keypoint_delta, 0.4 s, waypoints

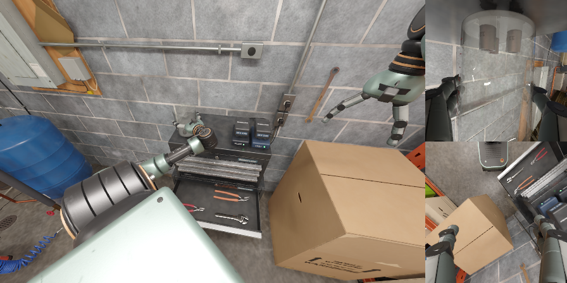R 404 242 318, 0 100 0, -69 0 72, 126, tips 0 -75 146, 12 74 147, -12 74 147. L -142 417 624, -52 15 84, -85 0 -53, 106, tips 0 61 147, 12 -62 147, -12 -63 148. Camera 1583, 0 68 73, 100 0 0

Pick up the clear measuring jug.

R500500500500500500500499500 L500478500512501507487500491t500480501i500518502m500512502
